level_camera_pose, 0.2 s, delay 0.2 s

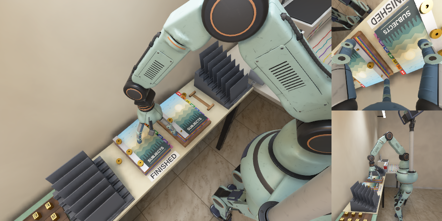R -85 690 393, 11 99 -4, -93 11 36, 142, tips 0 -82 146, 71 41 146, -71 41 147. Base. Camera 803, -5 82 57, 100 6 0
R479672348511599496407511536142t500500500i500500500m500500500 B500500500

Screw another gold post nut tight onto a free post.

R475672343514599497402514513142
